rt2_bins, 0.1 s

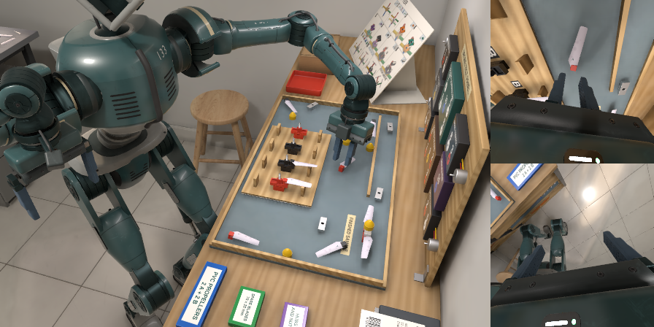R 280 -302 1059, 0 0 -100, 4 -100 0, 110. L 463 358 831, 0 -18 -98, 100 4 0, 26. Base. Camera 910 -468 1589, -54 54 -65, 73 69 -3

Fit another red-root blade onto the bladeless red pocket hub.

0 128 128 128 128 128 128 0 128 128 121 129 127 128 194 128 128 128
